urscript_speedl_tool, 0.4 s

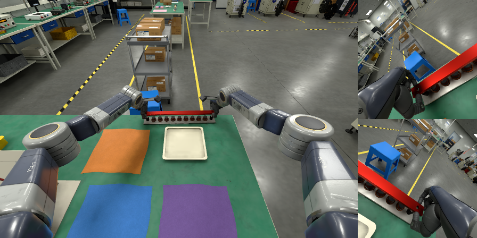R 186 560 639, 0 100 0, -4 0 100, 11, tips 17 30 107, 18 67 108, 6 45 63, -10 43 56, -22 41 51. L -180 559 630, -1 100 2, 4 2 -100, 12, tips 17 -28 107, 17 -64 108, 6 -45 63, -10 -43 56, -22 -42 51. Base. Head 0 43. Camera 611, 0 68 73, 100 0 0

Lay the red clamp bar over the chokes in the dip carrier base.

speedl(in_tool([0.000, 0.000, 0.001, 0.00, 0.00, 0.00]), a=5) # right
rq_move(255) # right
set_thumb([0.000, 0.000, 0.000]) # right
set_index([0.000, 0.000, 0.000]) # right
set_middle([0.000, 0.000, 0.000]) # right
set_ring([0.000, 0.000, 0.000]) # right
set_little([0.000, 0.000, 0.000]) # right
speedl(in_tool([0.000, -0.002, 0.002, 0.00, 0.00, 0.00]), a=5) # left
rq_move(255) # left
set_thumb([0.000, 0.000, 0.000]) # left
set_index([0.000, 0.000, 0.000]) # left
set_middle([0.000, 0.000, 0.000]) # left
set_ring([0.000, 0.000, 0.000]) # left
set_little([0.000, 0.000, 0.000]) # left
set_base([0.000, 0.000, 0.000])
set_head([0.00, 0.00])
